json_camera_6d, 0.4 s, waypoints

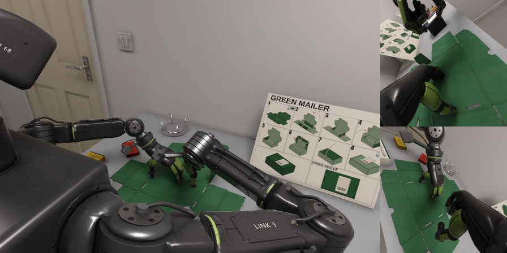R 0 158 829, 3 83 55, -14 -55 83, 28, tips 16 17 107, 16 77 108, 6 44 75, -10 40 66, -21 39 60. L -92 189 981, 3 86 51, -96 -13 26, 86, tips 15 4 124, 21 -97 125, 4 -96 124, -12 -98 122, -28 -98 105. Base. Camera 1488, -1 -87 -50
{"right": {"position": [0.000, 0.158, 0.829], "rotation": [-0.990, 0.099, -0.101, -0.138, -0.545, 0.827], "gripper": 0.028, "thumb": [0.016, 0.017, 0.107], "index": [0.016, 0.077, 0.108], "middle": [0.006, 0.044, 0.075], "ring": [-0.010, 0.040, 0.066], "little": [-0.021, 0.039, 0.060]}, "left": {"position": [-0.092, 0.189, 0.981], "rotation": [-0.291, 0.494, -0.820, -0.956, -0.125, 0.264], "gripper": 0.086, "thumb": [0.015, 0.004, 0.124], "index": [0.021, -0.097, 0.125], "middle": [0.004, -0.096, 0.124], "ring": [-0.012, -0.098, 0.122], "little": [-0.028, -0.098, 0.105]}, "base": [0.000, 0.000, 0.000]}

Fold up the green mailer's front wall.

{"right": {"position": [-0.059, 0.212, 0.821], "rotation": [-0.932, -0.160, 0.325, 0.352, -0.610, 0.710], "gripper": 0.028, "thumb": [0.016, 0.017, 0.107], "index": [0.016, 0.077, 0.108], "middle": [0.006, 0.044, 0.075], "ring": [-0.010, 0.040, 0.066], "little": [-0.022, 0.039, 0.060]}, "left": {"position": [-0.096, 0.207, 0.992], "rotation": [-0.286, 0.476, -0.832, -0.958, -0.172, 0.230], "gripper": 0.093, "thumb": [0.015, 0.003, 0.124], "index": [0.021, -0.096, 0.125], "middle": [-0.001, -0.112, 0.125], "ring": [-0.012, -0.098, 0.122], "little": [-0.028, -0.098, 0.105]}, "base": [0.000, 0.000, -0.001]}
